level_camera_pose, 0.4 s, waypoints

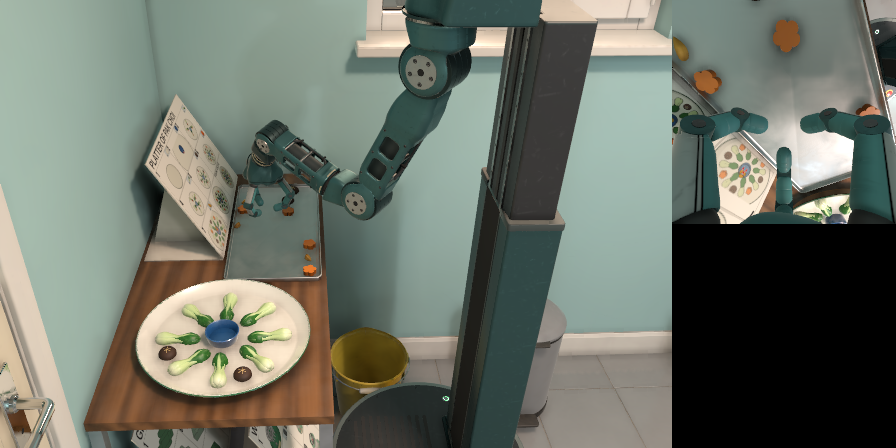R -174 872 1433, 0 100 -1, 50 -1 -86, 41, tips 0 -29 136, 25 14 137, -25 14 137. Base. Camera 935, 0 54 84, 100 -1 0
R457718608500600499550499414041t500500500i500500500m500500500 B500500500

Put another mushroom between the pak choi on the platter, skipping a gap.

R468722644500600500542500409041t500501500
